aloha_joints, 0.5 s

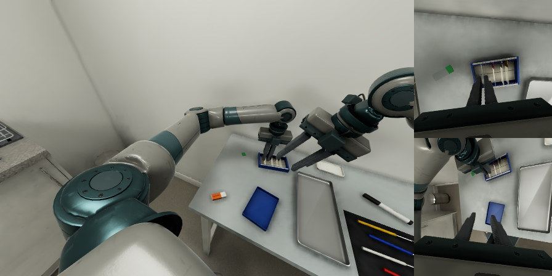R joints 93 14 -73 105 -80 84 -96, 500 107 236, -6 37 -93, 15 -91 -38, 44. L joints 73 35 -70 90 76 -100 85, 663 217 40, 0 0 -100, 55 -84 0, 8. Torso joints 683. Base. Camera 115 64 568, 53 57 -63, 73 -68 0
[1.279, 0.605, -1.225, 1.572, 1.324, -1.742, 1.481, 0.06, 1.629, 0.247, -1.281, 1.839, -1.396, 1.462, -1.680, 0.35, 0.683, 0.000, 0.000, 0.000]

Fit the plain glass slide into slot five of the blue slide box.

[1.467, 0.616, -1.295, 1.574, 1.481, -1.783, 1.512, 0.47, 1.629, 0.247, -1.280, 1.838, -1.395, 1.463, -1.680, 0.35, 0.683, 0.000, 0.000, 0.000]
